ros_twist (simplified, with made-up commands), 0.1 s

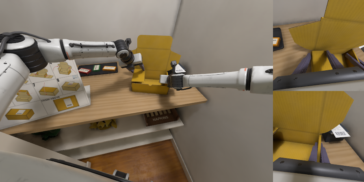R 717 -74 890, 82 8 -57, 10 -100 0, 9. L 698 133 946, 63 -16 -76, 8 -96 28, 70. Base. Head 13 45. Camera 149 18 1297, 69 16 -71, 22 -98 0

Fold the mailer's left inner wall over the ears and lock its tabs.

right_twist: {linear: {x: 0.000, y: 0.000, z: 0.000}, angular: {x: 0.00, y: 0.00, z: 0.00}}
right_gripper: {position: 0.000}
left_twist: {linear: {x: -0.005, y: -0.012, z: -0.030}, angular: {x: 0.65, y: 0.05, z: 0.00}}
left_gripper: {position: 0.062}
cmd_vel: {linear: {x: 0.000, y: 0.000}, angular: {z: 0.00}}
head: {pan: 0.00, tilt: 0.00}
